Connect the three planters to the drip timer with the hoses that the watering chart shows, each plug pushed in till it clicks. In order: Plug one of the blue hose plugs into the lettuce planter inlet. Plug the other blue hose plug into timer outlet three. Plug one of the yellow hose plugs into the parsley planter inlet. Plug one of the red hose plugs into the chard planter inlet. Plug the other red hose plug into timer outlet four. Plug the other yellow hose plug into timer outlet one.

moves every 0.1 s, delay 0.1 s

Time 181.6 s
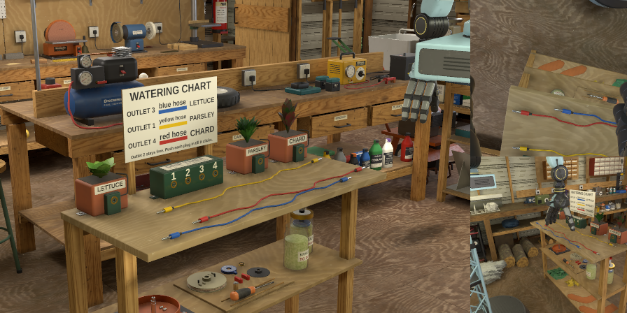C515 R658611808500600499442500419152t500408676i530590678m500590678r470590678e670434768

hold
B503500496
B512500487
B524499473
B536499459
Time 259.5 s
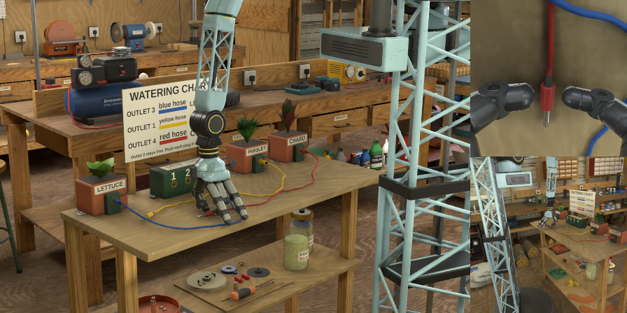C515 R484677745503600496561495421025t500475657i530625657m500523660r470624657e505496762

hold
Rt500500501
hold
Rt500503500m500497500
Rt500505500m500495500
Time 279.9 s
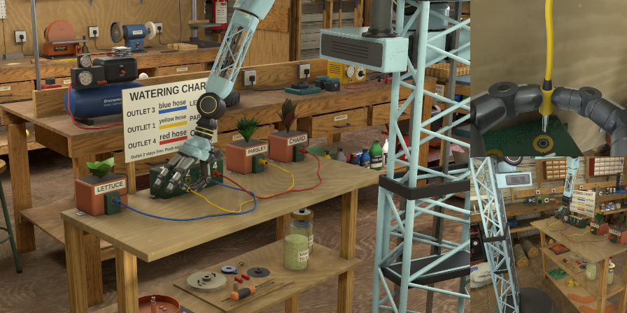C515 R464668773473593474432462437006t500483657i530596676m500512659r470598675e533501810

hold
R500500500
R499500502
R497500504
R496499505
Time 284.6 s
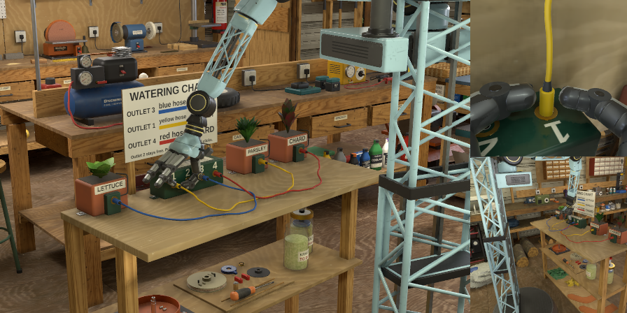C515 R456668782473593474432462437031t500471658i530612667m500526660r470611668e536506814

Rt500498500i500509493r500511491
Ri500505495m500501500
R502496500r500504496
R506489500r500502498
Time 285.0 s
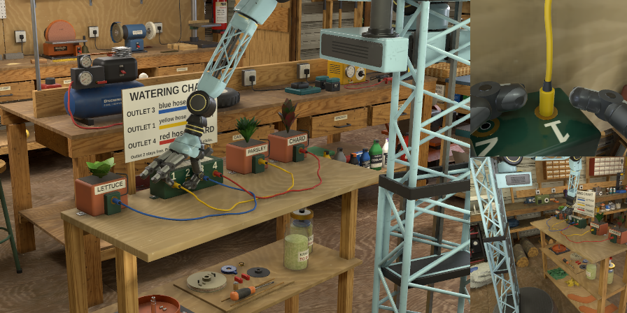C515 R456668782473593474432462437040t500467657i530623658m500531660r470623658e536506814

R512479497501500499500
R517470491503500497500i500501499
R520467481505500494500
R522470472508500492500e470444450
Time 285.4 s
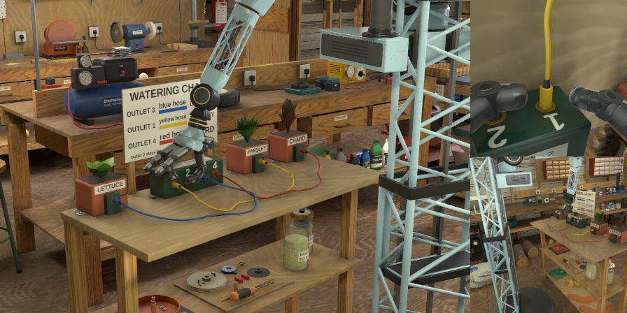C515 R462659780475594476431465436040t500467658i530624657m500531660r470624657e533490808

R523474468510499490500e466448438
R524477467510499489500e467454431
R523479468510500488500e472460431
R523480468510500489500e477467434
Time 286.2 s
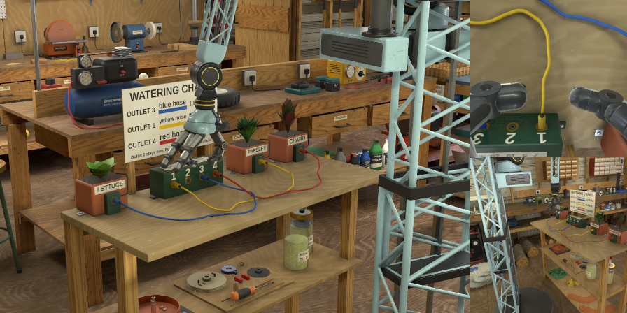C515 R480641757498600499427497432040t500467658i530624657m500531660r470624657e515461763

R504497495
hold
R500499500500500499500
hold
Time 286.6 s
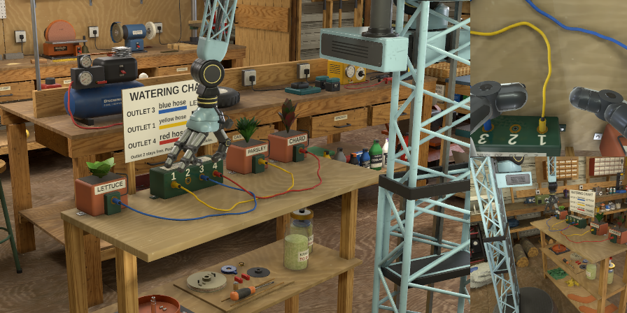C515 R481640755499600500427499432040t500467658i530624657m500531660r470624657e515460761

hold
hold
hold
R501500500
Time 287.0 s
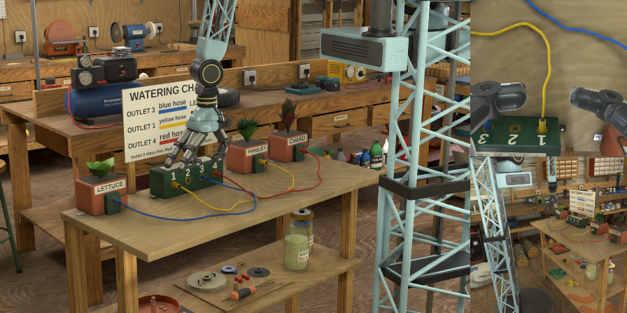C515 R481640755500600500427500432040t500467658i530624657m500531660r470624657e515460762

hold
hold
hold
hold
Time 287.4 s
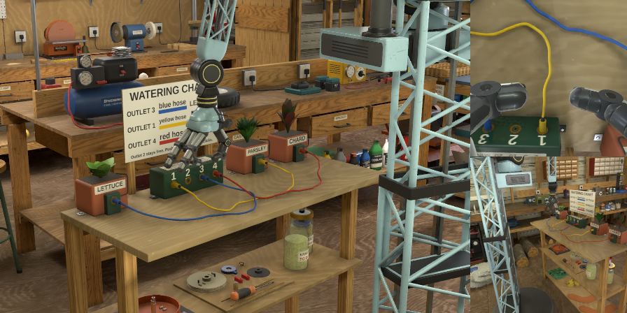C515 R481640755500600500427500432040t500467658i530624657m500531660r470624657e515460762

hold
hold
hold
hold
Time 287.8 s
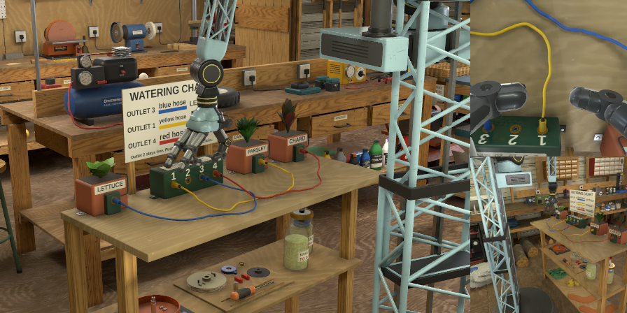C515 R481640755500600500427500432040t500467658i530624657m500531660r470624657e515460762

done
